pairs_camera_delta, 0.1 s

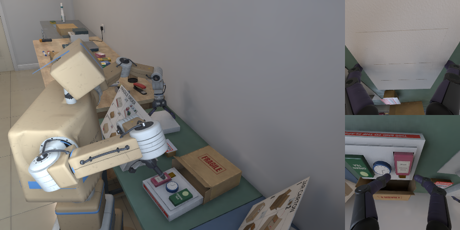R -60 246 1103, 36 63 69, -56 -44 70, 53, tips 0 -35 146, 0 34 147. L -76 40 1613, 5 96 28, 92 -16 37, 126, tips 0 94 132, 0 -93 134. Base. Camera 1684, 5 -87 -50

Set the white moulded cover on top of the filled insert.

R: position x=+0 y=+1 z=+0 grip=+1 thumb thumb_x=+0 thumb_y=+0 thumb_z=+0 index index_x=+0 index_y=+1 index_z=+0 | L: position x=+0 y=+0 z=+0 thumb thumb_x=+0 thumb_y=-4 thumb_z=+3 index index_x=+0 index_y=+7 index_z=+4 | base forward=+0 left=+0 turn_left=+0.0
